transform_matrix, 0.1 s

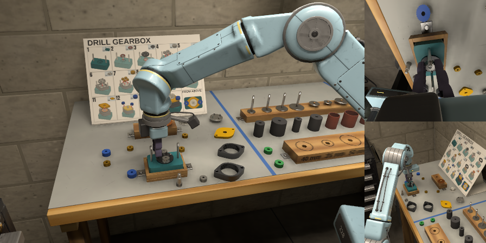R 667 -83 76, 0 0 -100, 46 -89 0, 16. Base. Camera 505 486 506, 15 -85 -50, -98 -18 1
matrix: 0.887 0.462 -0.001 0.667 0.462 -0.887 0.003 -0.083 0.001 -0.003 -1.000 0.076; gripper: 0.016
base: 0.000 0.000 0.000

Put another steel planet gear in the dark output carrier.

matrix: 0.888 0.461 -0.001 0.667 0.461 -0.888 0.003 -0.085 0.001 -0.003 -1.000 0.071; gripper: 0.000
